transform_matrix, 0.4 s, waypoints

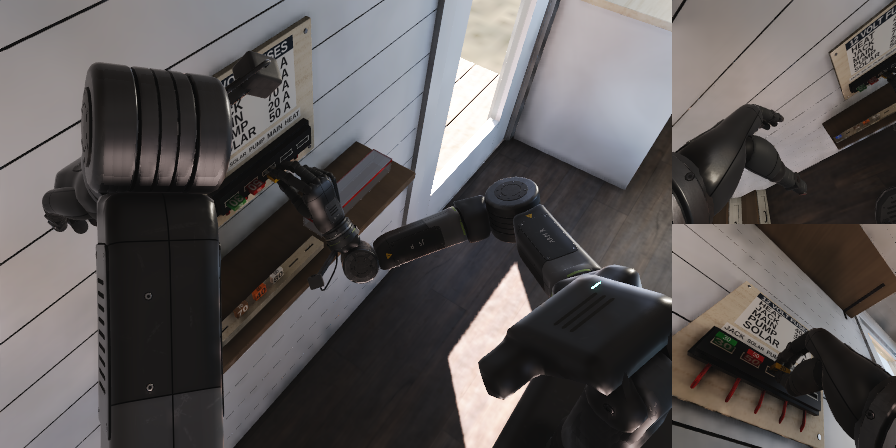R 638 -212 179, 99 -1 10, -10 -3 99, 2, tips 14 38 123, 24 55 125, 6 56 124, -10 43 56, -22 42 51. L 452 150 505, 0 0 -100, -100 0 0, 96, tips 15 12 123, 21 -106 124, 4 -106 125, -13 -107 122, -28 -104 102. Base. Camera 127 289 906, 38 -51 -77, -79 -61 1
right matrix: 0.010 -0.101 0.995 0.638 0.999 -0.031 -0.013 -0.212 0.032 0.994 0.100 0.179; gripper: 0.002; thumb: 0.014 0.038 0.123; index: 0.024 0.055 0.125; middle: 0.006 0.056 0.124; ring: -0.010 0.043 0.056; little: -0.022 0.042 0.051
left matrix: 0.000 -1.000 -0.002 0.452 -1.000 0.000 0.001 0.150 -0.001 0.002 -1.000 0.505; gripper: 0.096; thumb: 0.015 0.012 0.123; index: 0.021 -0.106 0.124; middle: 0.004 -0.106 0.125; ring: -0.013 -0.107 0.122; little: -0.028 -0.104 0.102
base: 0.000 0.000 0.000

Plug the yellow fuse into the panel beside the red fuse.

right matrix: 0.012 -0.100 0.995 0.651 0.999 -0.030 -0.015 -0.213 0.032 0.995 0.099 0.179; gripper: 0.000; thumb: 0.022 0.079 0.098; index: 0.018 0.031 0.112; middle: 0.004 0.035 0.112
left matrix: 0.000 -1.000 -0.003 0.451 -1.000 0.000 0.000 0.150 0.000 0.003 -1.000 0.506
base: 0.000 0.000 -0.001
